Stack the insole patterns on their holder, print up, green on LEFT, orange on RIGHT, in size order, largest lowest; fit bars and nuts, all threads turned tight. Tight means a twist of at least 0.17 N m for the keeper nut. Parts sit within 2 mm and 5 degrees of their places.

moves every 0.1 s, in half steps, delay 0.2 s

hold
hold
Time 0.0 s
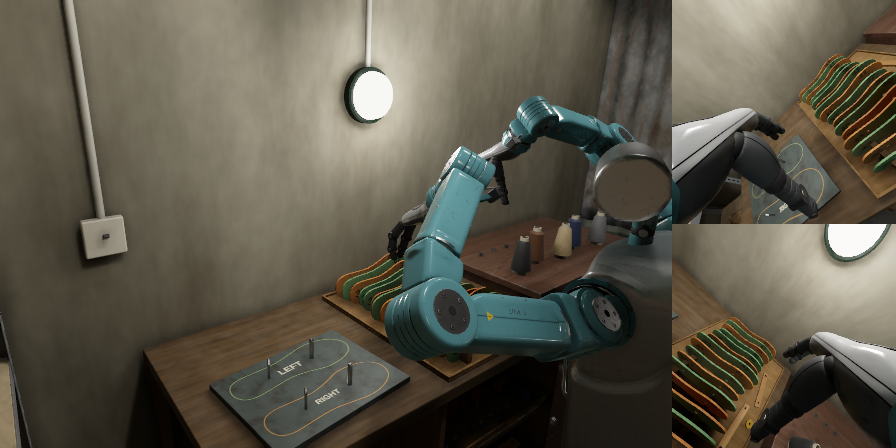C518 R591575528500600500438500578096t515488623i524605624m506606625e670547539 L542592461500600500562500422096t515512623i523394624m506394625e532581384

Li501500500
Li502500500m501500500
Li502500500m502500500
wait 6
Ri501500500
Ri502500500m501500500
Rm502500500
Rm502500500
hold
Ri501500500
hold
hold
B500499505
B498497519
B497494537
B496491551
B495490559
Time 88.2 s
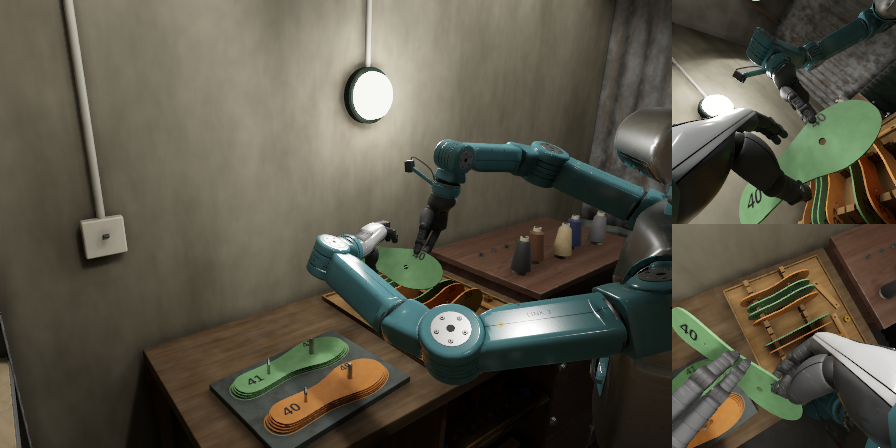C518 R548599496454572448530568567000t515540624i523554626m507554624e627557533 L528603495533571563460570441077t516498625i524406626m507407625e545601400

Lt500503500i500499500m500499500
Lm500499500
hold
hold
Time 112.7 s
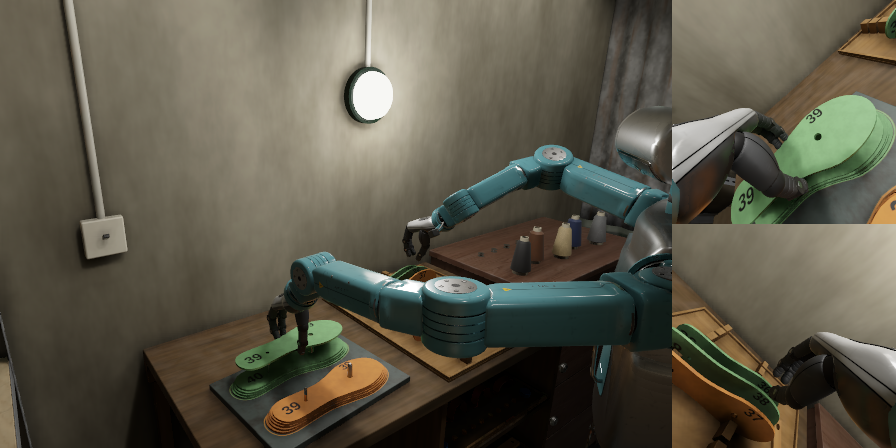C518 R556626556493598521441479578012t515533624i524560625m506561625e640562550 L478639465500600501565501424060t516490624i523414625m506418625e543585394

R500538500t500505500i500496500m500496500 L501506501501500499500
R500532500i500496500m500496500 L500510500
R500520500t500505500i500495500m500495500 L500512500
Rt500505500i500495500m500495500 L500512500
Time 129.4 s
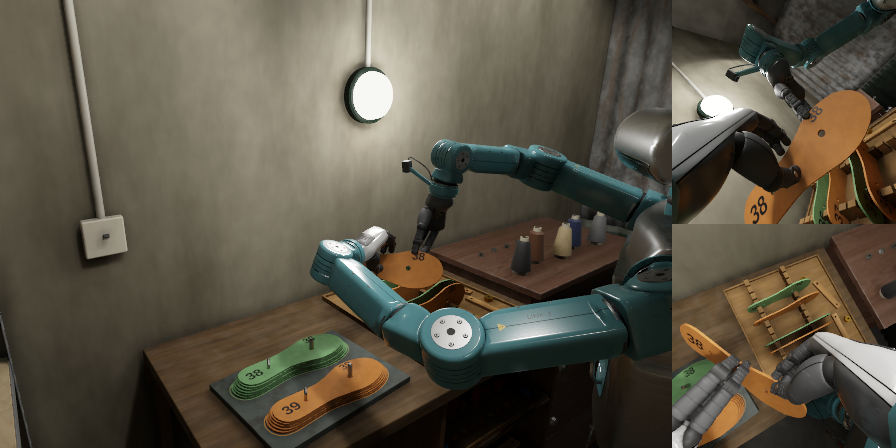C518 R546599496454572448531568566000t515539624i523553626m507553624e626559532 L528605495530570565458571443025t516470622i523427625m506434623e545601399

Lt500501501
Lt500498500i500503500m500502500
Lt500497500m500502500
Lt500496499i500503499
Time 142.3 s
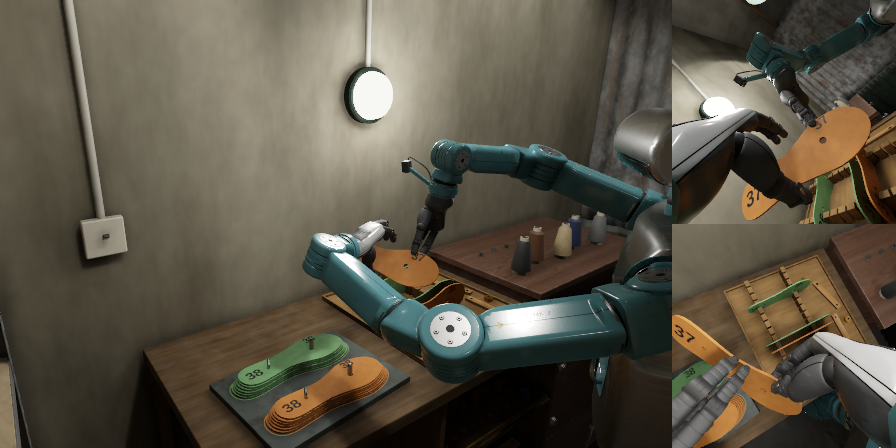C518 R546599496454572448531568567000t515540625i524554626m507555625e626558531 L526601492533570563458571443081t515501624i524405626m506406625e544600401

hold
L501504501500496500500t500496500i500504500m500504500
L506508502500492503500
L510512506502490504500t500499500i500499500m500501500
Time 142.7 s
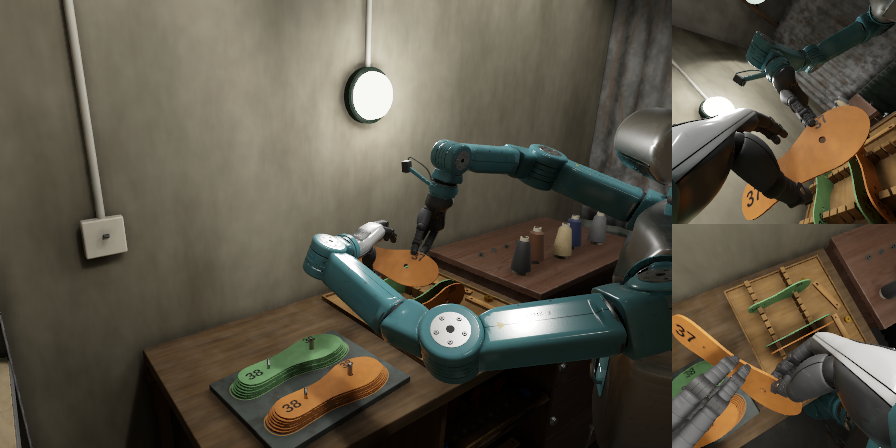C518 R546599496454572448531568567000t516540625i524554626m507555625e626558531 L526602493532571563458570442079t515500624i524406626m506406625e545601400

L510512509503490505500t500494500i500502500m500503500
L508512509t500499500i500502500m500501500
L503508508t500495500i499502500m500503500
Lt500502500m500499500
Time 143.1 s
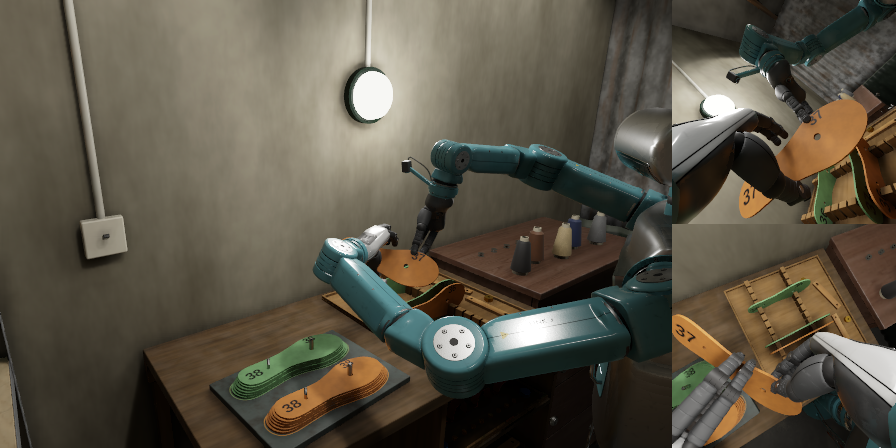C518 R546599496454572448531568567000t516540625i524554626m507555625e626558531 L528604494526571566460570441071t515495624i524409626m506410625e545603396

Lm500499500
hold
R500500500 Lt500501500
Lt500498500i501501500m500503500
Lt500495500i501504500m500505500
Lm500505500
Lt500496500i500504500m500505500
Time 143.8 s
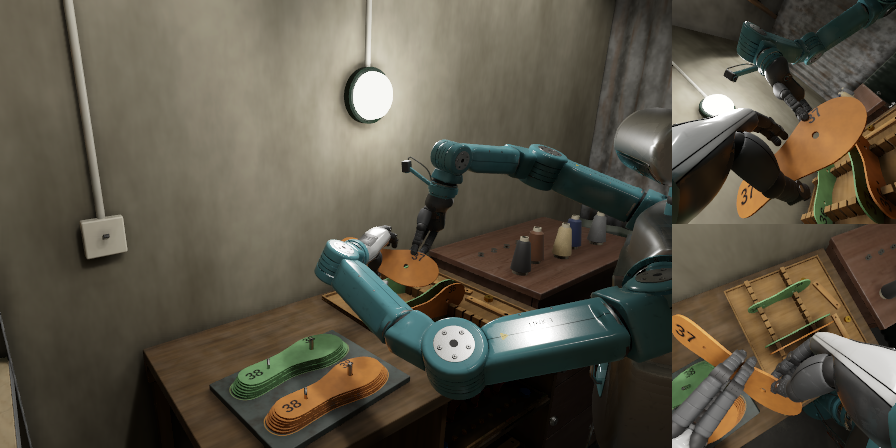C518 R546599496454572448531568567000t516540625i524554626m507555625e626558531 L528605495526571566460570441071t515496624i524410626m506411625e545604397

Lt500496500i500504500m500505500
Lt500496500i500504500m500505500
Lt500496500i500499500m500505500
Lt500501500m500505500
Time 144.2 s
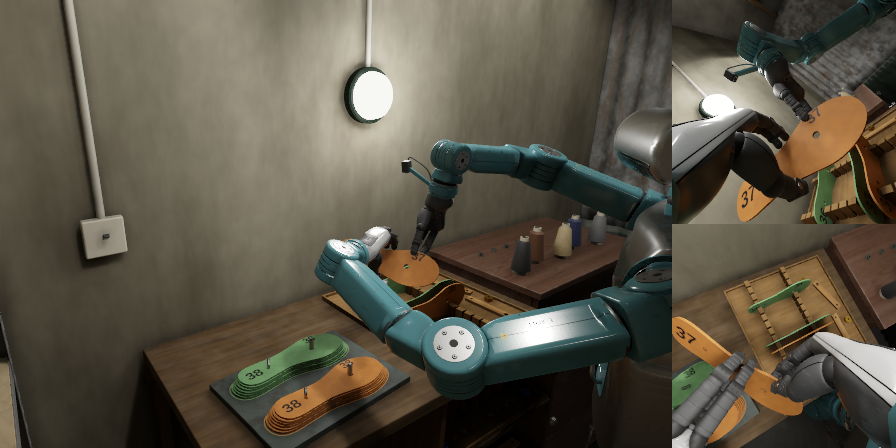C518 R546599496454572448531568567000t516540625i524554626m507555625e626558531 L528605495526571566460570441060t515491624i524414626m506418625e545604397

Lt500497500i499502500m500501500
Lt501490500i499505500m500503499
Lt501483498i499508499m500506498
Lm500507498
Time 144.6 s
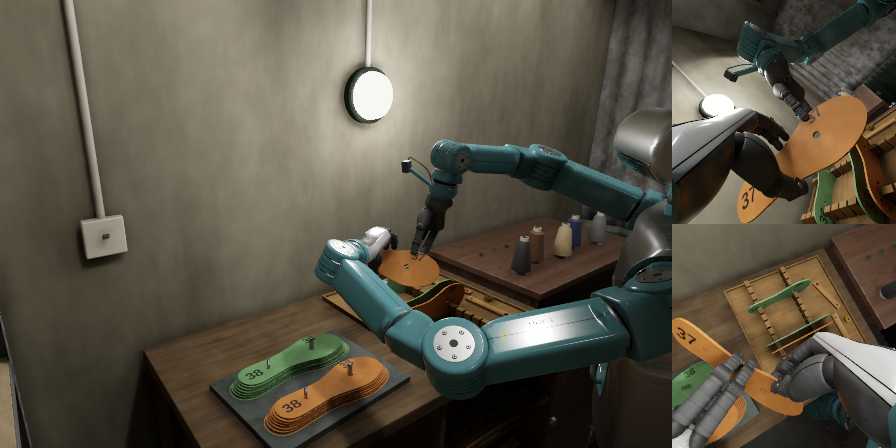C518 R546599496454572448531568567000t516540625i524554626m507555625e626558531 L528605495526571566460570441059t515491624i524414626m506420626e545604397

Lt501484498i500509499m500509498
R500500500499500501500 Lt501488498i500509499m500507499
Li500508500
hold
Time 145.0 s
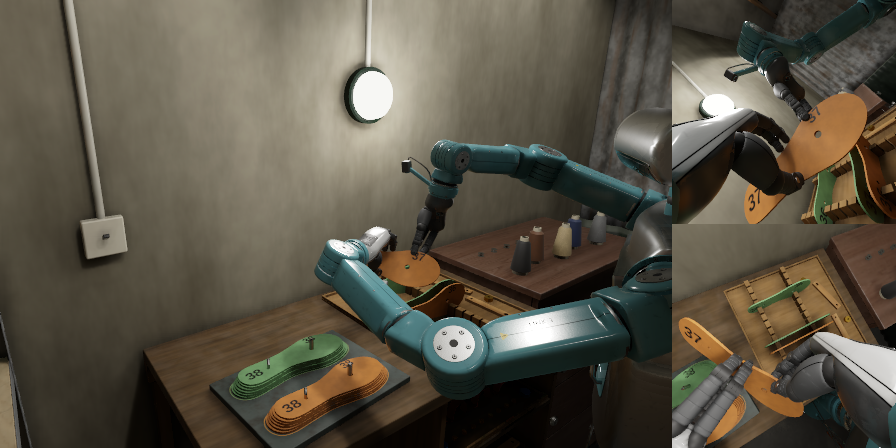C518 R546599496454572448531568567000t516540625i524554626m507554624e626558532 L528604495526571566460570441046t515482624i523419625m506424624e545604397

hold
Li500504500
L501500499t502497500i500499500m500496501
Lt502511501i500491500m500483502
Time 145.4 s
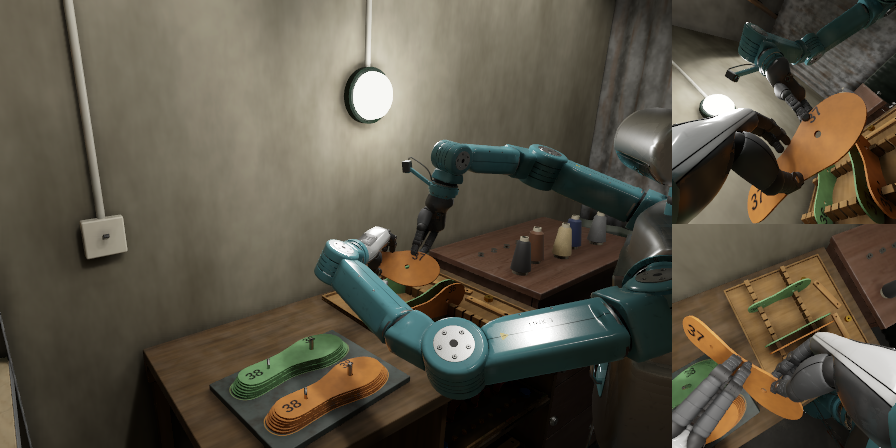C518 R546599496454572448531568566000t516540625i524554626m507554624e626558532 L528604495526571566460570441041t514481624i523421625m506429624e545604397

Lt501520501i501485500m500476502
Lt500520501i501484500
R500500500 Lt500512500i500491500
Li500498500
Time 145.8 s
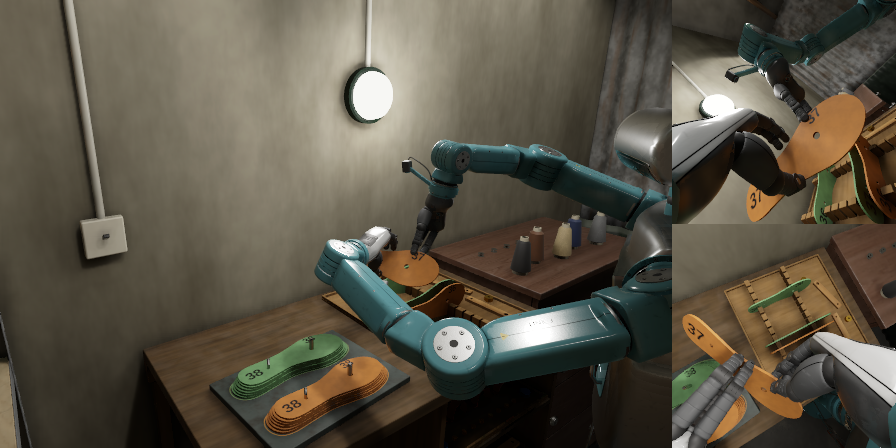C518 R546599496454572448531568566000t516540625i524554626m507554624e626558532 L528604495526571566460570441069t515494625i524409626m506410626e545604397

hold
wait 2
Rm499495498
L499498499500500497500
L495494493497502495500
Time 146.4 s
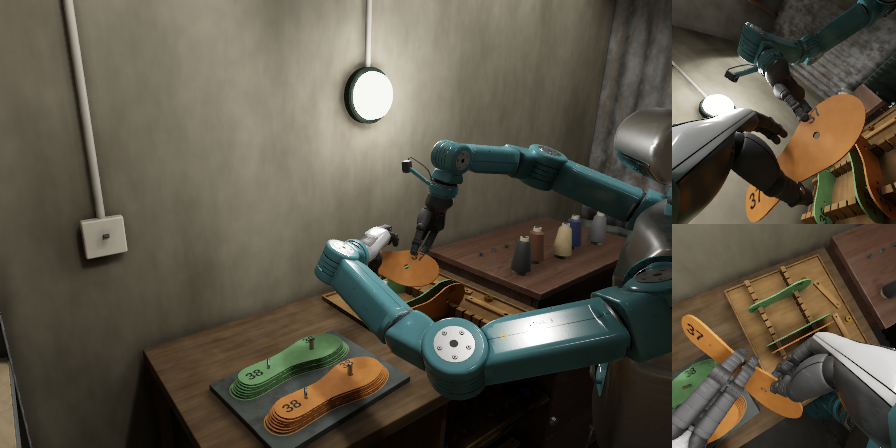C518 R546599496454572448531568566000t516540625i524554626m507554624e626558532 L528604495526571566460570441082t515502625i524405626m506405626e545604397

L492488488497504492500
L491486484495504488500
L491486484495504488500
L494492489497502492500
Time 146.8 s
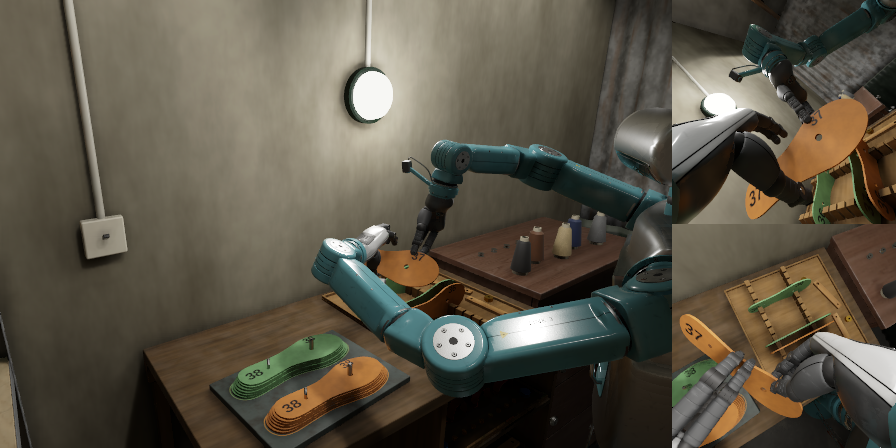C518 R546599496454572448531568566000t516540625i524554626m506554625e626558532 L527603493531571564462571440082t515502625i524405626m506405626e545602398

L499500499
L502506504499500499500
L503508505
hold
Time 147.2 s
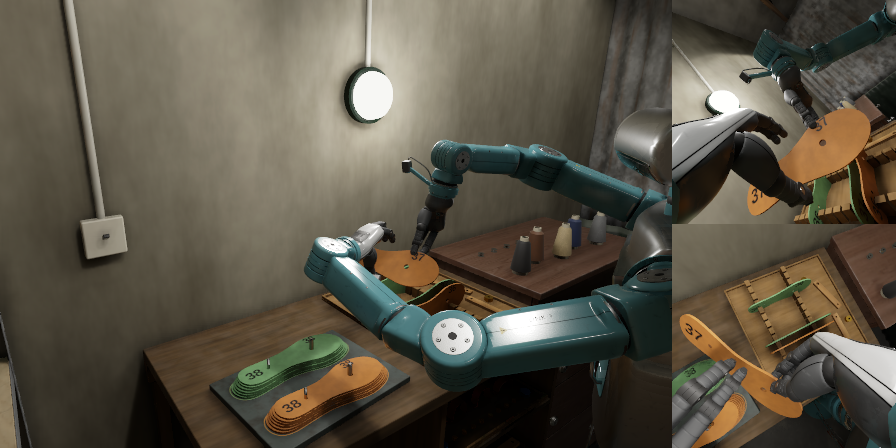C518 R546599496454572448531568566000t516540625i524554626m506554625e626558532 L526602491535570562465571439082t515502625i524405626m506405626e545601398

hold
hold
L503504505501500501500t500497500i500504500m500504500
L505508510504502504500
L507512514504502504500t500497500i500504500
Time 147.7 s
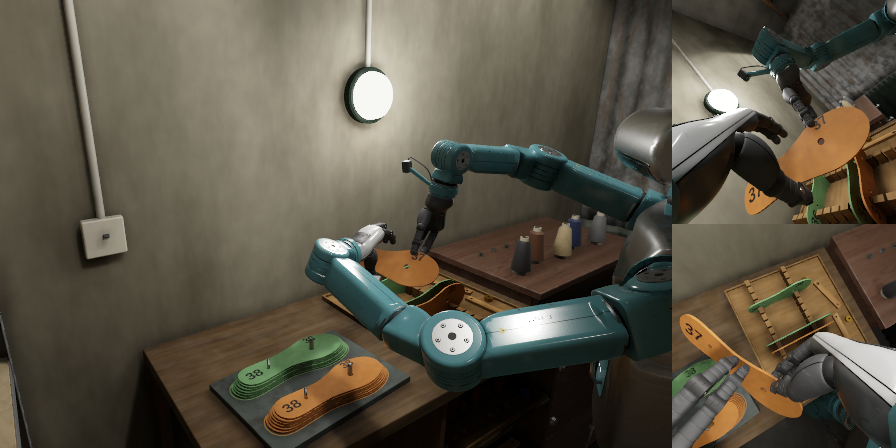C518 R546599496454572448531568566000t516540625i524554626m506554625e626558532 L527602492535570562465571439082t515501625i524405626m506405626e545602399

L508514518t500500499i500499500m500500499
L508514515501500501500t500495500i500502500m500503499
L505510510t500501500i500499500m501500500
Lt500494500i500504500m500503500
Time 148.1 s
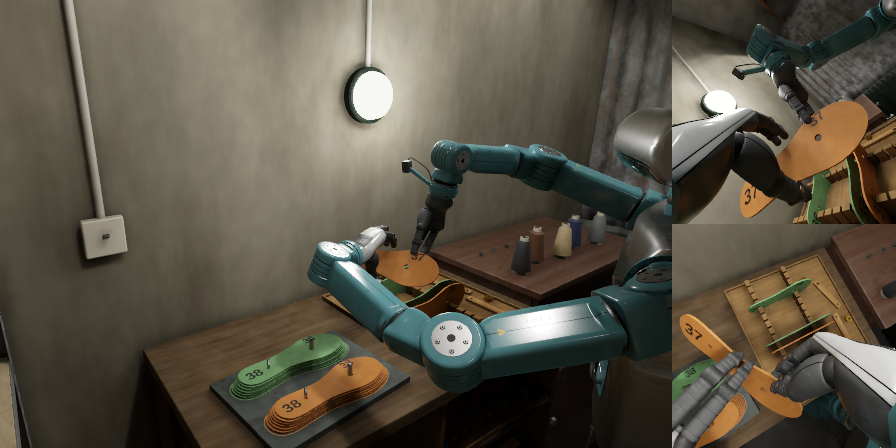C518 R546599496454572448531568566000t516540625i524554626m506554625e626558532 L528605495535570563463572441075t515498624i524408626m506409625e545604401

Rt502518493m499495498 Lt500501500i500501500m500499501
Lm500499500
Lt500502500
Lt500498500i500502500m500503500
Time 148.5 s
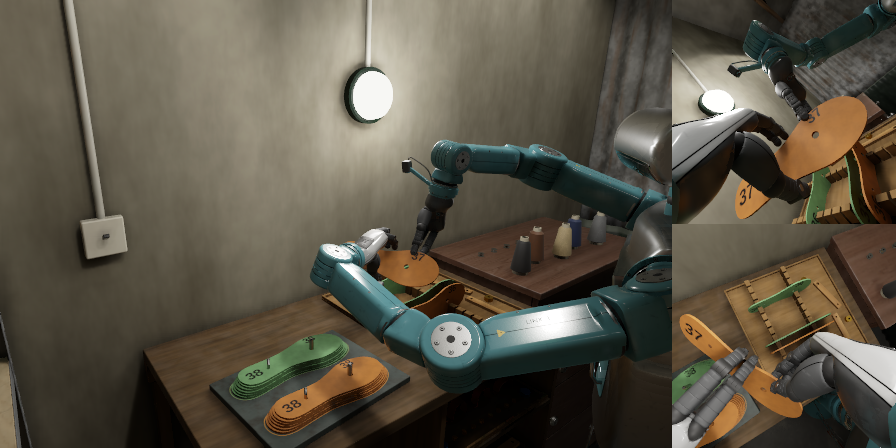C518 R546599496454572448531568566000t516540625i524554626m506554625e626558532 L529606496534569563463572441070t515496625i524411626m506410625e546604401

Lt500496500i500504500m500505500
Lt500496500m500505500
Lt500496500i500504500m500505500
Lt500496500i500504500m500505500
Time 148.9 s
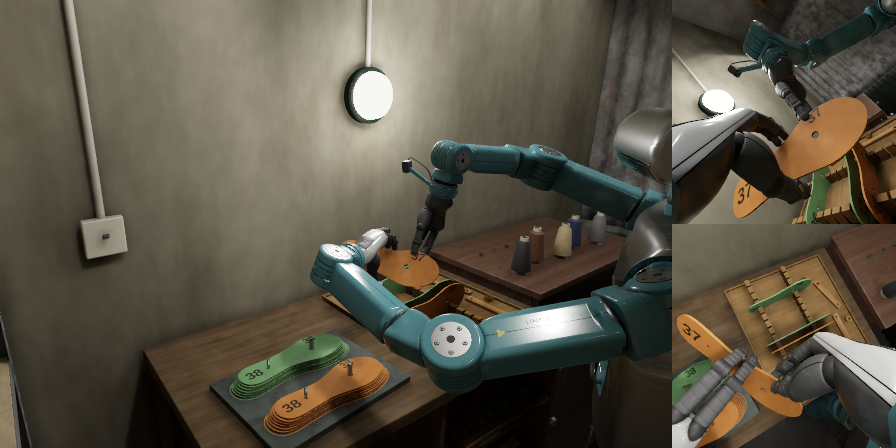C518 R546599496454572448531568566000t515540625i524554626m506554625e626558532 L529606496534569563463572441066t515494625i524413626m506413625e546604401

Lt500496500i500499500m500505500
Lt500501500m500505500
Lm500505500
Lt500497500i500501500m500501500
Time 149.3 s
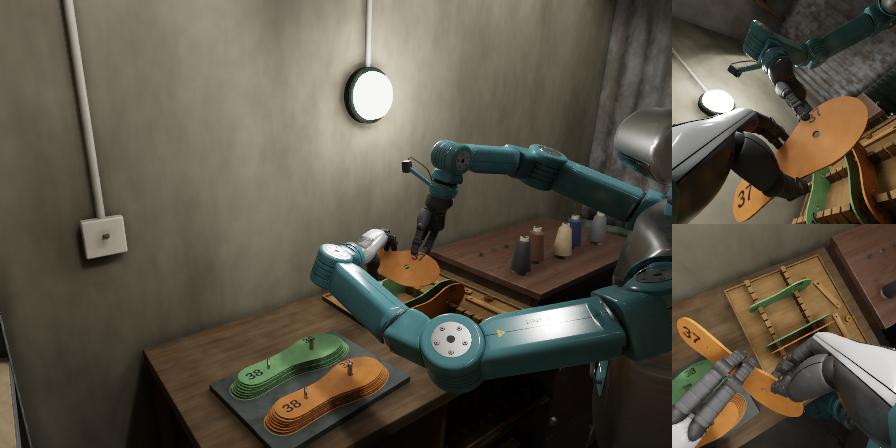C518 R546599496454572448531568566000t515540625i524554626m506554625e626558532 L529606496534569563463572441060t515491625i524414626m506419625e546604401

Lt500490500i499505500m500503499
Lt501483499i499508500m500506499
Lm500508498
Lt501484498i500508499m500510498
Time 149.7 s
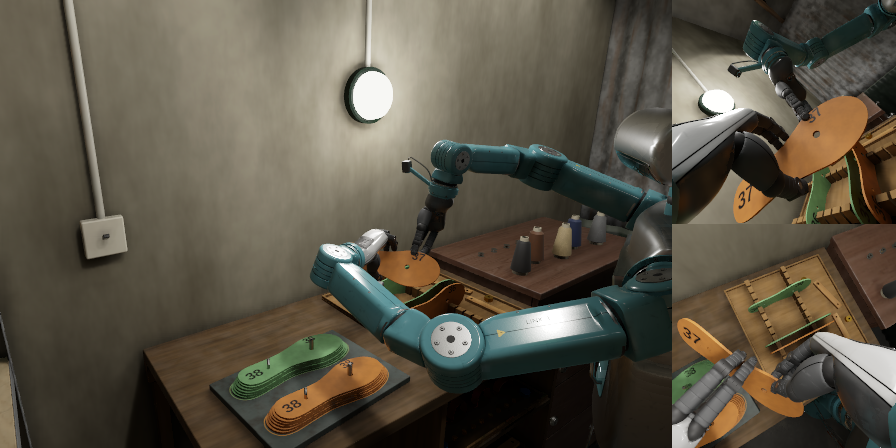C518 R546599496454572448531568566000t515540625i524554626m506554625e626558532 L529606496534569563463572441058t515490625i524415626m506420625e546604401

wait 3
L501500499t501488499i500505500m500507499
Lt500496500i500502500m500502500
L500498497t500501500i500499500m500499500
Lt500501500i500499500m500499500
L500500500t500501500i500498500m500498500
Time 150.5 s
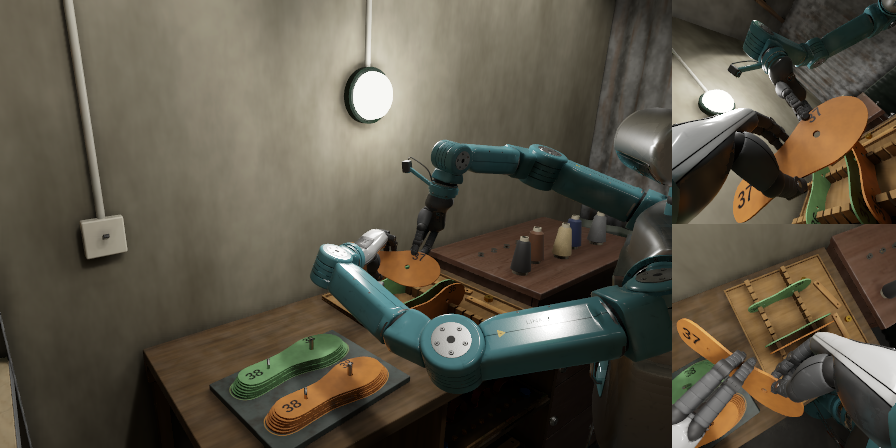C518 R546599496454572448531568566000t515540625i524554626m506554625e626558532 L529606495534569563463572441058t515491624i524415625m506420626e546604401

L500500500t500502500i500498500m500498500
L500498497t500505500i500494500m500492500
Rt502517493m500496498 L497494492t500510500i500490500m500487500
L493486483500496500500m500488500
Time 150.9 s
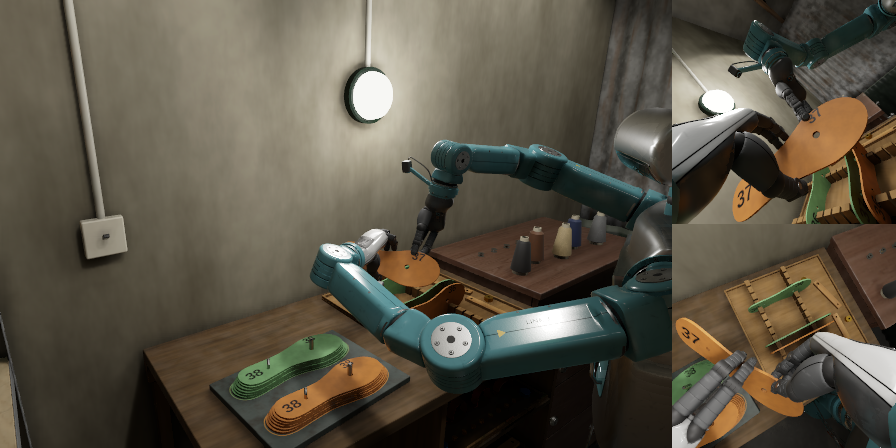C518 R546599496454572448531568566000t515540625i524554626m506554625e626558532 L529606495534569563463572441064t515493624i524412625m506416626e546604400

L490480478500494500500i500496500
L491480476500494500500
L495484482
hold
